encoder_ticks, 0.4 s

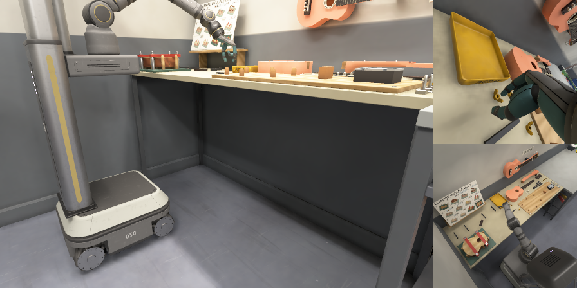R joints -3 49 -31 81 -1 25 41, 584 -233 864, -1 0 -100, 59 -80 0, 15, tips 13 20 105, 13 59 106, 5 37 63. Torso joints 527. Base. Camera -286 -1228 877, 58 74 -32, 78 -62 -1
2019,2610,1693,2973,2040,2328,2515,15,13,20,105,13,59,106,5,37,63,527,0,0,2048

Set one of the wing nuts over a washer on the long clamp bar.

2109,2675,1733,2852,2060,2358,2476,15,13,20,105,13,59,106,5,37,62,527,0,0,2048
